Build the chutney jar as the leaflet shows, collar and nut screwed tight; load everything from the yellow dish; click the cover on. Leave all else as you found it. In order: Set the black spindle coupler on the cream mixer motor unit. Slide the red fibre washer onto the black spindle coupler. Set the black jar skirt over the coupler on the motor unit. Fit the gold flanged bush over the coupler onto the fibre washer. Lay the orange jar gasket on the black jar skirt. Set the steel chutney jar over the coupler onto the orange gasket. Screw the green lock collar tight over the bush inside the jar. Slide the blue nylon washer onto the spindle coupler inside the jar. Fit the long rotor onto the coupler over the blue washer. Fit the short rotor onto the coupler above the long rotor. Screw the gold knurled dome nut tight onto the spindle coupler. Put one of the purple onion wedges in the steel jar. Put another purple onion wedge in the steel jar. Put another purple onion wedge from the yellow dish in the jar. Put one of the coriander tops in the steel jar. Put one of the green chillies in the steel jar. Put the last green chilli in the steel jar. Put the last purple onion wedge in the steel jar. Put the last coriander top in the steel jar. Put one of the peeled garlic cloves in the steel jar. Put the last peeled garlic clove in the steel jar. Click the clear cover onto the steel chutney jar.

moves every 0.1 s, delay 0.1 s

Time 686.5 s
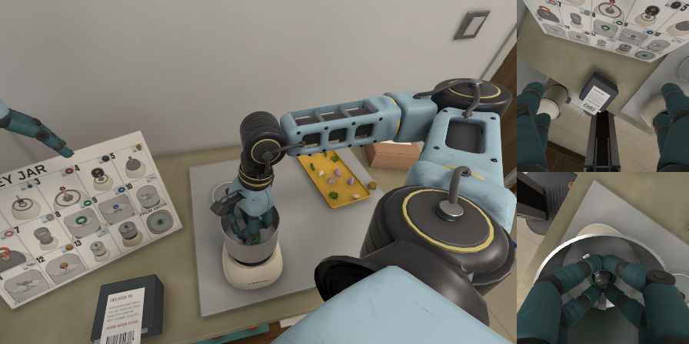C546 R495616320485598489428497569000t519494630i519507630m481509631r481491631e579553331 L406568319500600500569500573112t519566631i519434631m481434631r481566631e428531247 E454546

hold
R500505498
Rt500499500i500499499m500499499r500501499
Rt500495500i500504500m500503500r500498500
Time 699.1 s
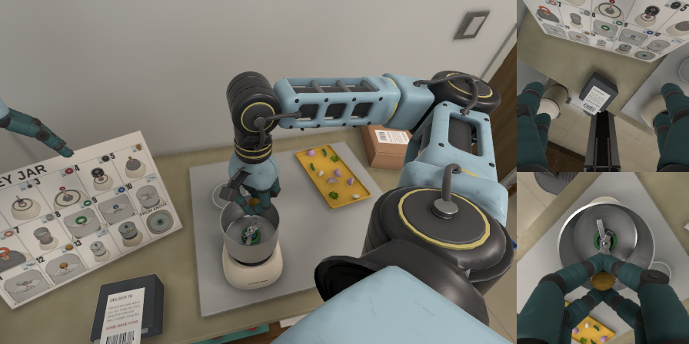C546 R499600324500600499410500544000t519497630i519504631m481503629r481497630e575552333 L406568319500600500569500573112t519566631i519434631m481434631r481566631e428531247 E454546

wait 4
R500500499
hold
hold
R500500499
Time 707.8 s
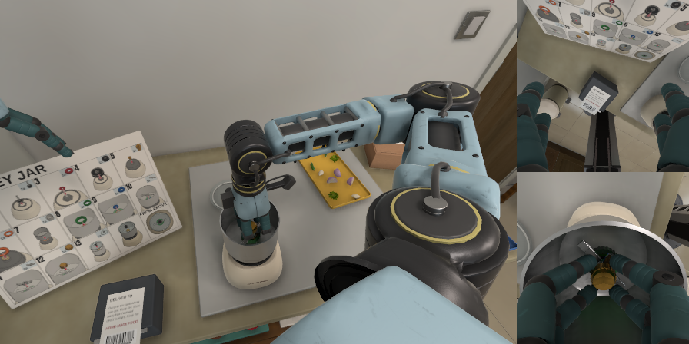C546 R497618323500600500553500415012t518486631i519515631m481514631r481486631e573556334 L406568319500600500569500573112t519566631i519434631m481434631r481566631e428531247 E454546

R500499498500421500500
R500499498500421500500
R500499499500421500500
R500499499500421500500
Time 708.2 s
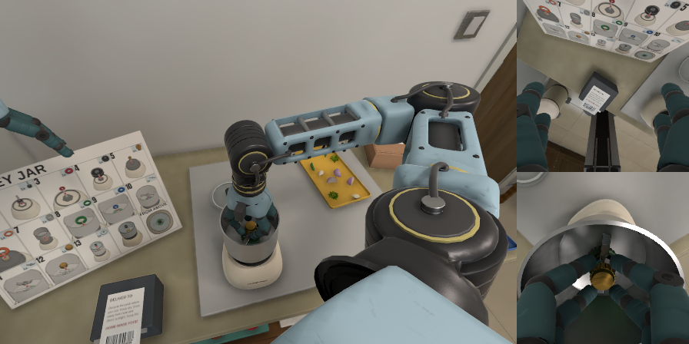C546 R497618323500600500599500484012t518486631i519515631m481514631r481486631e573556334 L406568319500600500569500573112t519566631i519434631m481434631r481566631e428531247 E454546

R501499499501421500500
R500499498501421500500
R500500498500421500500
R500500498500421500500
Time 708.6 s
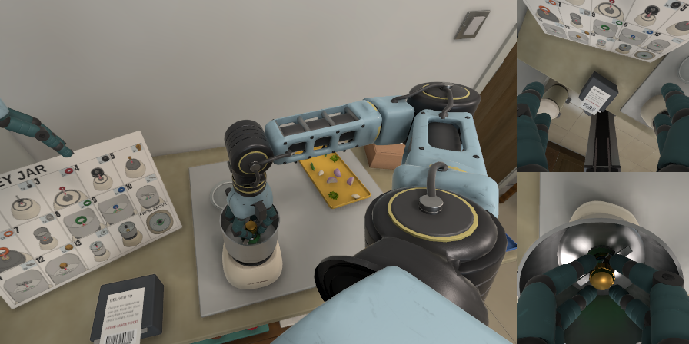C546 R498617323500600500577500564012t518486631i519515631m481514631r481486631e573556334 L406568319500600500569500573112t519566631i519434631m481434631r481566631e428531247 E454546

R500500499500422500500e499497501
R500499499500422500500
R500499499500421500500
R501499498500421500500
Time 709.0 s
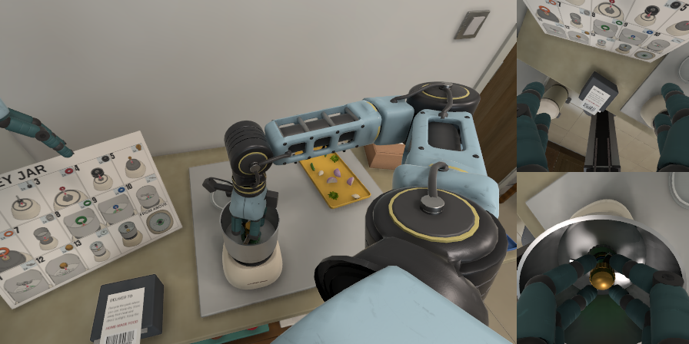C546 R498618323500600500504500600012t518486631i519515631m481514631r481486631e573556334 L406568319500600500569500573112t519566631i519434631m481434631r481566631e428531247 E454546

R500499498500421500500
R500499498500423500500
R500499499500426500500
R500499499500437500500
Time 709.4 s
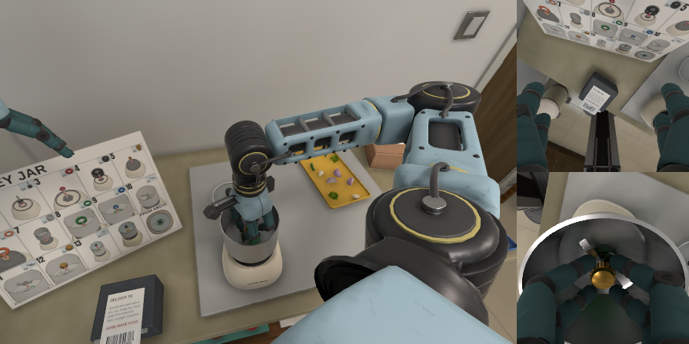C546 R497618323500600500428500569012t518486631i519515631m481514631r481486631e573556334 L406568319500600500569500573112t519566631i519434631m481434631r481566631e428531247 E454546

R500499499500451500500t500504500i500496500m500496500r500503500
R500499498500468500500t500506500i500495500m500495500r500505500
Rt500506500i500495500m500495500
Rt500506500i500495500m500495500r500505500
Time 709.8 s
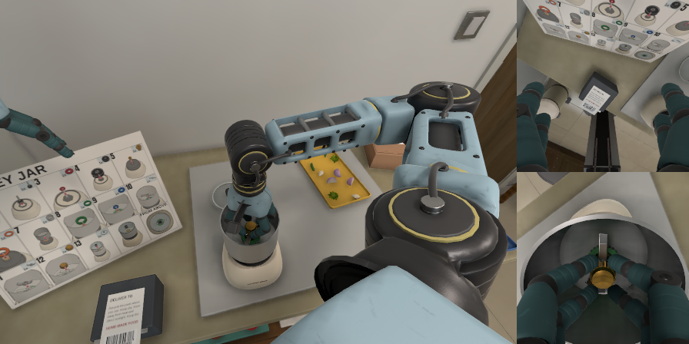C546 R497618323500600500403500524005t518490631i519511631m481511631r481489631e573556334 L406568319500600500569500573112t519566631i519434631m481434631r481566631e428531247 E454546

Ri500495500m500495500r500505500
Rt500501500i500495500m500495500r500505500
R500500499t500503498i500496498m500496498r500503498
Rt500507496i500492495m500492495r500507496
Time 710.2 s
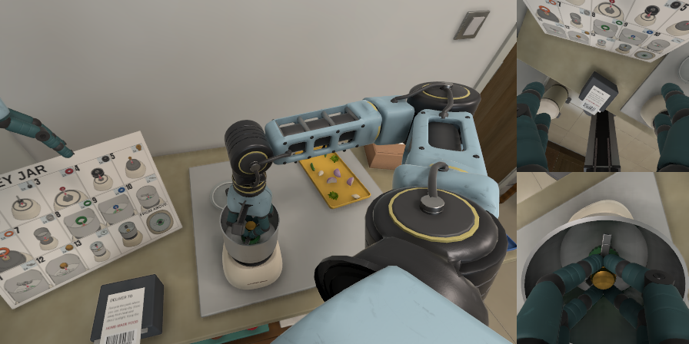C546 R497618323500600500402500521000t519493632i519507632m481507632r481493632e573556334 L406568319500600500569500573112t519566631i519434631m481434631r481566631e428531247 E454546

Rt500510495i500488493m500488493r500512493
R501500499501508500500m500488494
R500500498501519500500r500510495
R500500498500536500500
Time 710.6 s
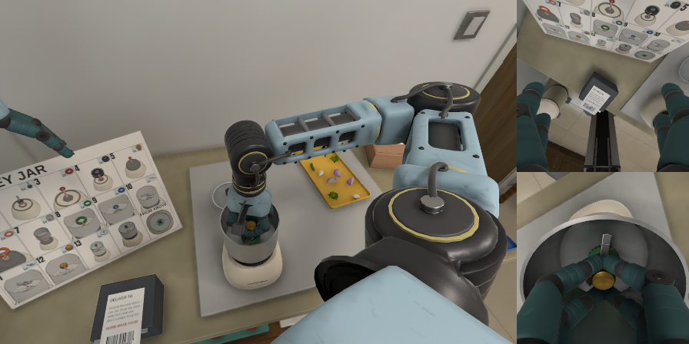C546 R498618323500600500403500524000t519495631i519506630m481506630r481495630e573556334 L406568319500600500569500573112t519566631i519434631m481434631r481566631e428531247 E454546

R500500498500553500500
R500500499500565500500
R500500499500573500500
R500500499500576500500e499497502
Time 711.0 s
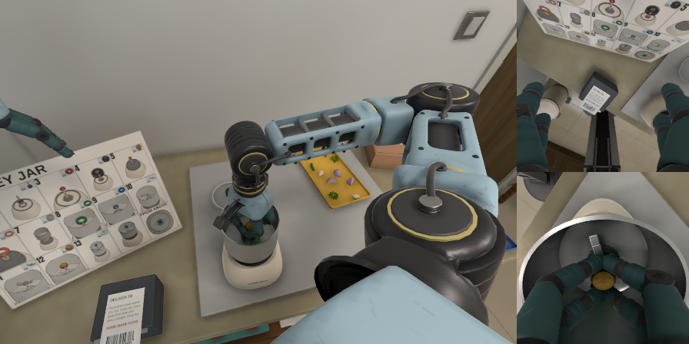C546 R497618323500600500430500572000t519495631i519506630m481506630r481495630e573557334 L406568319500600500569500573112t519566631i519434631m481434631r481566631e428531247 E454546

R500500499500578500500
R501500499500578500500
R501500499500579500500
R500500498500579500500
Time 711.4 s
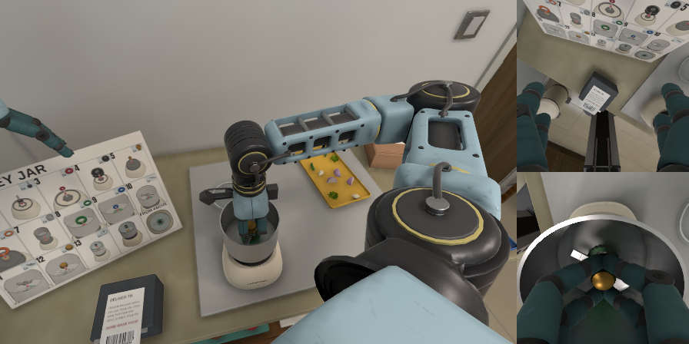C546 R498618323500600500506500600000t519495631i519506630m481506630r481495630e573556334 L406568319500600500569500573112t519566631i519434631m481434631r481566631e428531247 E454546

R500500498500579500500
R500499498500578500500
R500499499501578500500
R500499499501578500500
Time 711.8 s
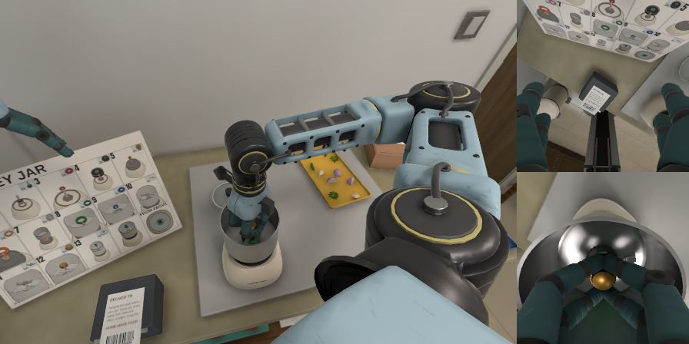C546 R498618323500600499579500561000t519495631i519506630m481506630r481495630e573556334 L406568319500600500569500573112t519566631i519434631m481434631r481566631e428531247 E454546

R500500499500579500500
R500500498500579500500
R501500498500579500500
R500499498500579500500
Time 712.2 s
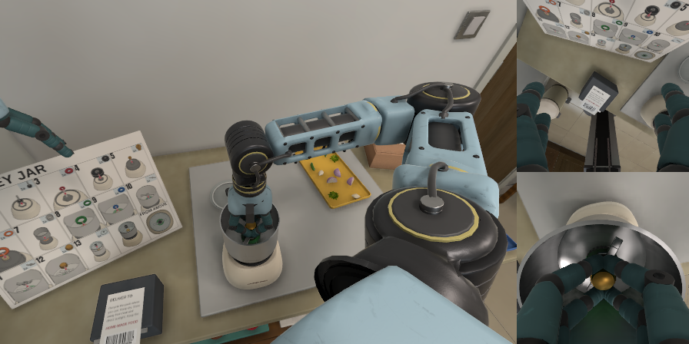C546 R497618323500600500598500482000t519495631i519506630m481506630r481495630e573556334 L406568319500600500569500573112t519566631i519434631m481434631r481566631e428531247 E454546

R500499498500579500500
R500499499500579500500
R500499499500578500500e499499501
R500499499500578500500
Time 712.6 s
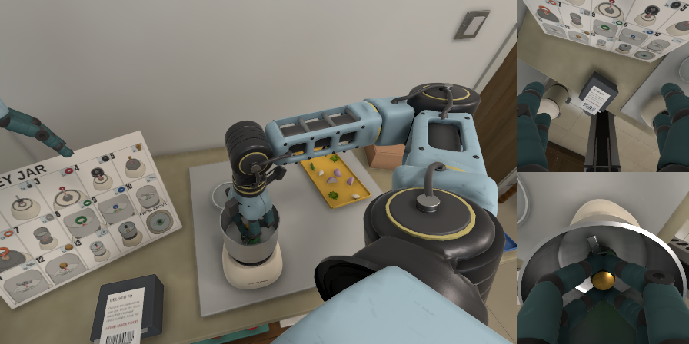C546 R497618323500600500551500414000t519495631i519506630m481506630r481495630e573557334 L406568319500600500569500573112t519566631i519434631m481434631r481566631e428531247 E454546

R500499498500578500500
R500499498500577500500
R500499498500574500500
R500499499500563500500
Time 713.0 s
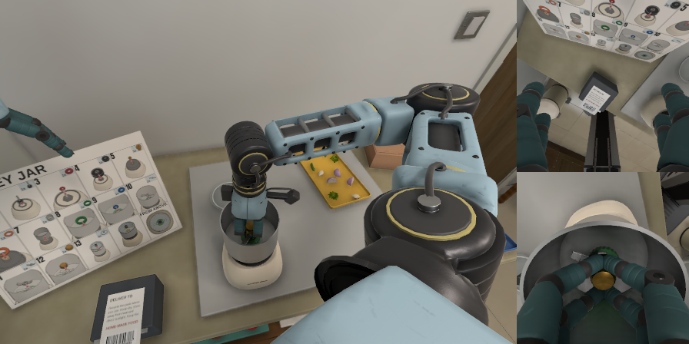C546 R498618323500600500471500404000t519495631i519506630m481506630r481495630e573557334 L406568319500600500569500573112t519566631i519434631m481434631r481566631e428531247 E454546

R500499499500549500500
R500499498500532500500
R500499498
hold
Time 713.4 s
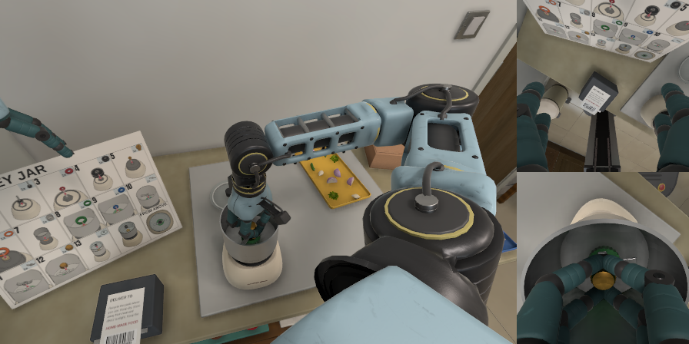C546 R498618323500600500427500431000t519495631i519506630m481506630r481495630e573557334 L406568319500600500569500573112t519566631i519434631m481434631r481566631e428531247 E454546

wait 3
Rt500506497i500491496m500490495r500508496
Rt500502499i500497499m500497498r500502499
Rt500495501i500505501m500505501r500494501
Rt500492500i500507500m500507500r500492501
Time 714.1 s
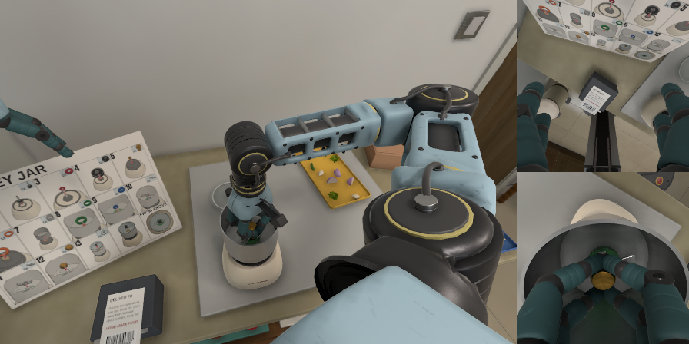C546 R497618323500600500425500434000t519494631i519507630m481507630r481494630e573557334 L406568319500600500569500573112t519566631i519434631m481434631r481566631e428531247 E454546

Ri500507500m500507500
hold
hold
R500500499500492500500
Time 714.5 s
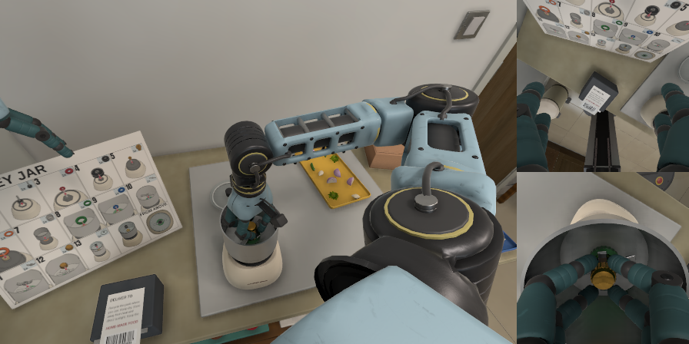C546 R497618323500600500425500434011t519487631i519514631m481514631r481487631e573557334 L406568319500600500569500573112t519566631i519434631m481434631r481566631e428531247 E454546

R500500499500481500500
R500499499500464500500
R501499498500448500500
R501499498500435500500e499497501
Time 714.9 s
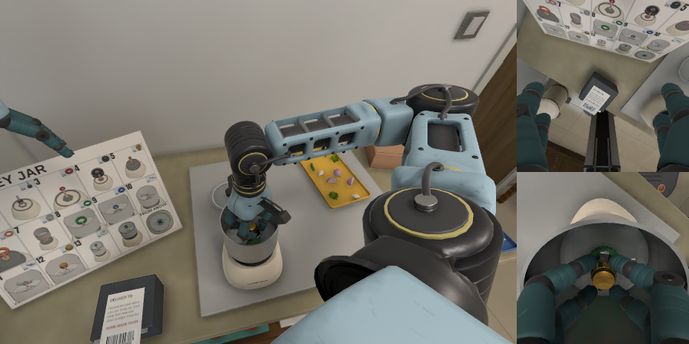C546 R497618323500600500442500418012t519486631i519514631m481514631r481486631e573557334 L406568319500600500569500573112t519566631i519434631m481434631r481566631e428531247 E454546

R500499498500427500500
R500499499500424500500
R500499498500422500500
R500499498501422500500
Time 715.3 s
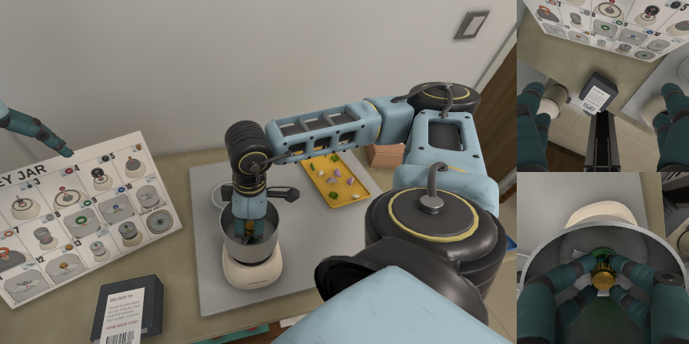C546 R498618323500600500515500401012t519486631i519514631m481515631r481486631e573556334 L406568319500600500569500573112t519566631i519434631m481434631r481566631e428531247 E454546

R500499498501421500500
R500499499501421500500
R500499499500421500500
R500500499500422500500
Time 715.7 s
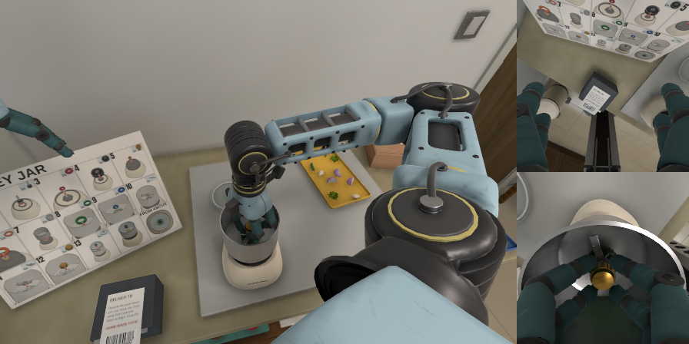C546 R497618323500600500584500446012t519486631i519514631m481515631r481486631e573556334 L406568319500600500569500573112t519566631i519434631m481434631r481566631e428531247 E454546

R501500498500422500500
R501499498500422500500
R500499498500421500500
R500499499500421500500e499496502
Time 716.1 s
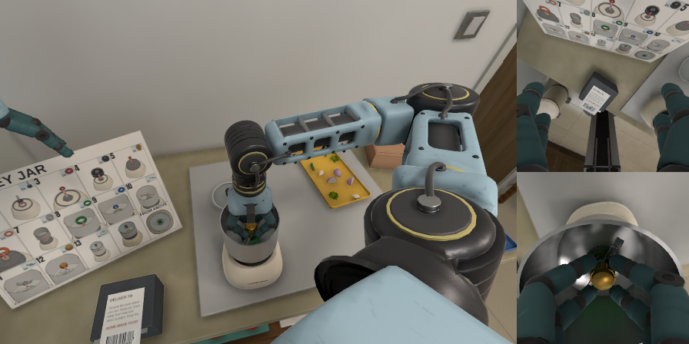C546 R498618323500600500596500527012t519486631i519514630m481515631r481486631e573557334 L406568319500600500569500573112t519566631i519434631m481434631r481566631e428531247 E454546

R500499499500421500500
R500499499500422500500
R500499498500422500500
R500499498500422500500
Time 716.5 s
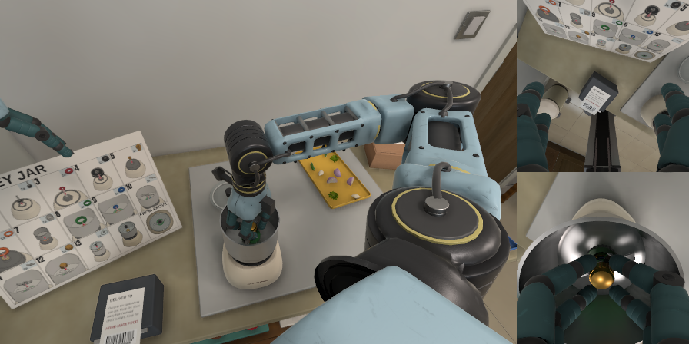C546 R498618323500600500543500590012t519486631i519514630m481515631r481486631e573556334 L406568319500600500569500573112t519566631i519434631m481434631r481566631e428531247 E454546

R500499498500421500500
R500499499500421500500
R500499499500421500500
R500500499500423500500
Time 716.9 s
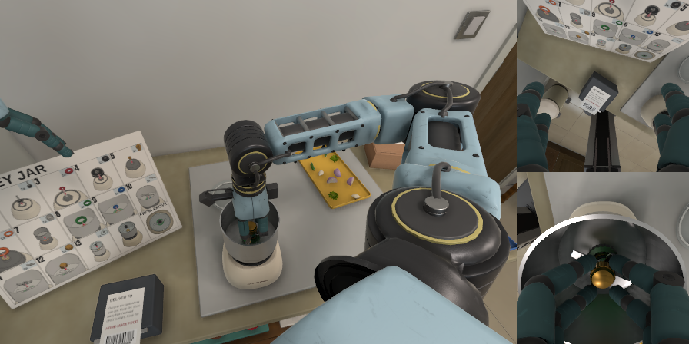C546 R497617323500600500461500592012t519486631i519514630m481515631r481486631e572556334 L406568319500600500569500573112t519566631i519434631m481434631r481566631e428531247 E454546

R500500498500426500500
R500499498500437500500
R500499498500451500500t500503500i500498500m500498500r500503500
R500499499500469500500t500504500i500497500m500496500r500505500
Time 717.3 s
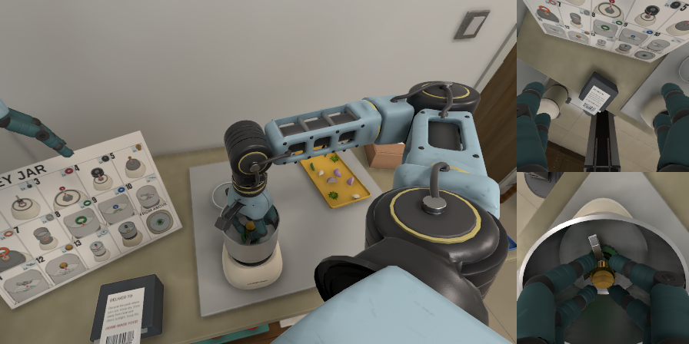C546 R497617323500600500408500540011t519486631i519514630m481515631r481486631e573556334 L406568319500600500569500573112t519566631i519434631m481434631r481566631e428531247 E454546

R500499499500483500500t500504500
Rt500504500i500496500m500496500r500505500
Rt500504500m500496500r500505500
R501500498t500504500i500496500m500496500r500505500
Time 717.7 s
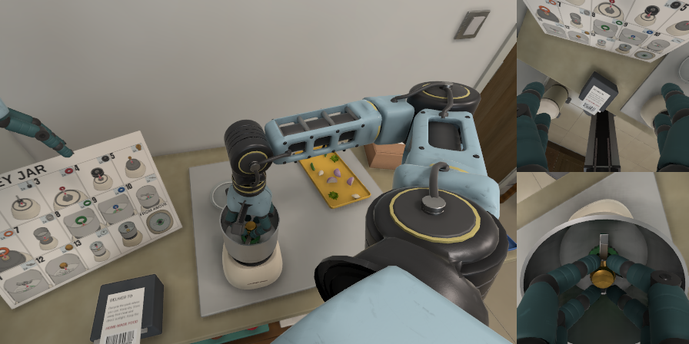C546 R497617323500600500402500520003t519491631i519511631m481510631r481491631e573556334 L406568319500600500569500573112t519566631i519434631m481434631r481566631e428531247 E454546

Rt500504500i500501500m500496500
Rt500501500i500501500m500501500r500501500
Rt500503498i500495498m500495498r500505497
Rt500505497i500489496m500490496r500510495
R500500499500501500500t500507496i500486494m500487494r500513493
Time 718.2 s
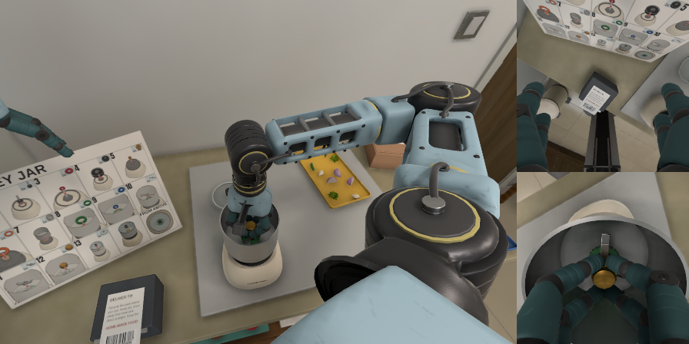C546 R498617323500600500402500520000t519494631i519509630m481508631r481495631e573556334 L406568319500600500569500573112t519566631i519434631m481434631r481566631e428531247 E454546

R500500499500508500500i500489495
R500500499500519500500t500504498i500494497m500492496r500508496
R500500499500536500500
R500500498500553500500
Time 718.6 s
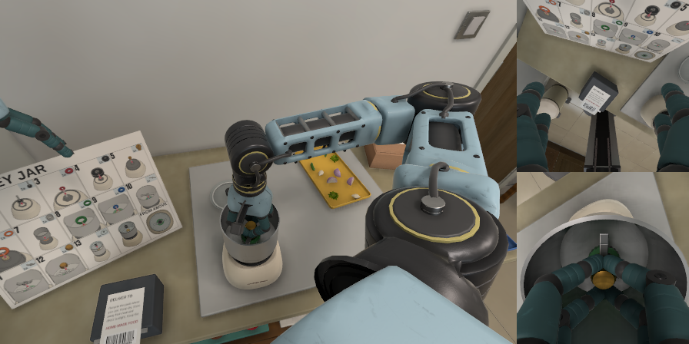C546 R498618323500600500405500531000t519495630i519507630m481508630r481496630e573556334 L406568319500600500569500573112t519566631i519434631m481434631r481566631e428531247 E454546

R500500498500566500500
R500500499500573500500t499505498i500493497m500491496r500509496
R500500499500576500500t499506497i500491496m500489495r500510495e499498501
R500500499500578500500t499507497i500490496m500488495r500511495
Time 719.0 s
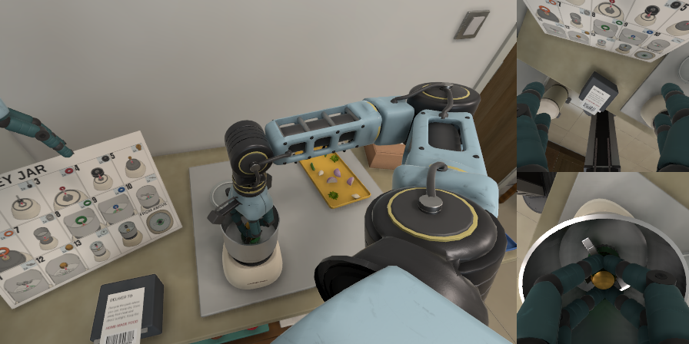C546 R498618323500600500446500584000t519495630i519507630m481508630r481496630e573556334 L406568319500600500569500573112t519566631i519434631m481434631r481566631e428531247 E454546

R500500499500578500500t500507497
R500500498500579500500
R500500498500579500500
R500500498500579500500
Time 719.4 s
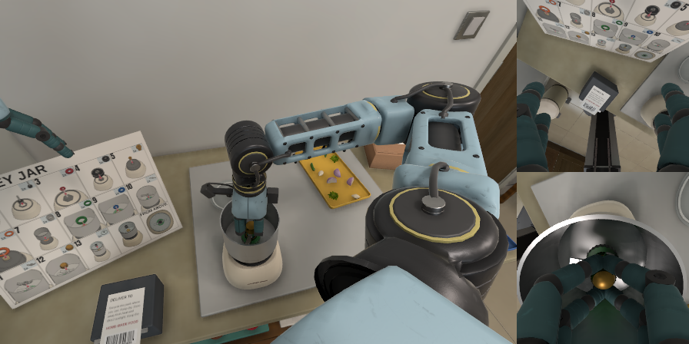C546 R498618323500600500527500596000t519495630i519506630m481508631r481496630e573556334 L406568319500600500569500573112t519566631i519434631m481434631r481566631e428531247 E454546

R500500499500578500500
R500500499501578500500
R500500499501578500500
R500500498500579500500
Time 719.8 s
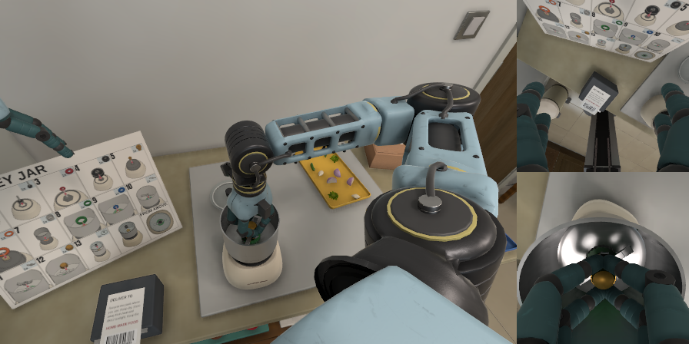C546 R497618323500600500590500544000t519495630i519506630m481508631r481496630e573557334 L406568319500600500569500573112t519566631i519434631m481434631r481566631e428531247 E454546

R500500498500579500500
R501500499500579500500e499498501
R501500499500579500500
R500500499500578500500
